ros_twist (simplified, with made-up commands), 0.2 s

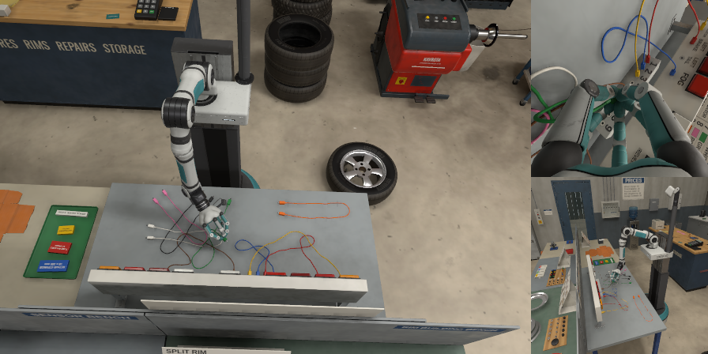R 599 134 941, 60 56 -57, 74 -12 66, 5, tips 0 -16 145, 7 -6 141, 5 5 140, -5 7 141, -15 2 143. Base. Camera 1223 288 2393, -55 1 -84, -4 100 4

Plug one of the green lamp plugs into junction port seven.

twist: {linear: {x: 0.085, y: -0.016, z: -0.006}, angular: {x: 0.01, y: -0.04, z: -0.72}}
gripper: {position: 0.007}
thumb: {thumb_x: 0.000, thumb_y: 0.000, thumb_z: 0.000}
index: {index_x: 0.000, index_y: 0.000, index_z: 0.000}
middle: {middle_x: 0.000, middle_y: 0.000, middle_z: 0.000}
ring: {ring_x: 0.000, ring_y: 0.000, ring_z: 0.000}
little: {little_x: 0.000, little_y: 0.000, little_z: 0.000}
cmd_vel: {linear: {x: 0.000, y: 0.000}, angular: {z: 0.00}}
